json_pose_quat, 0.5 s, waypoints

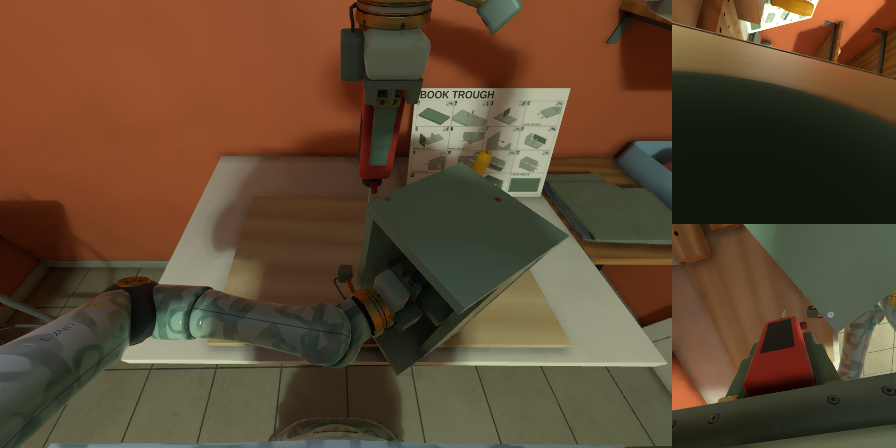R 429 -50 380, 1 -1 -100, -100 0 -1, 42. L 362 -170 181, 50 -87 0, -1 0 100, 15. Base. Head 0 50. Camera 148 0 558, 64 0 -77, 0 -100 0
{"right": {"position": [0.429, -0.050, 0.380], "rotation": [0.002, 0.706, -0.708, 0.007], "gripper": 0.042}, "left": {"position": [0.362, -0.170, 0.181], "rotation": [0.684, 0.682, 0.180, 0.184], "gripper": 0.015}, "base": [0.000, 0.000, 0.000], "head": [0.003, 0.872]}

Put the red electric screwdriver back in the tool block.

{"right": {"position": [0.522, -0.121, 0.335], "rotation": [0.002, 0.705, -0.709, 0.008], "gripper": 0.032}, "left": {"position": [0.363, -0.169, 0.177], "rotation": [0.684, 0.682, 0.179, 0.189], "gripper": 0.000}}
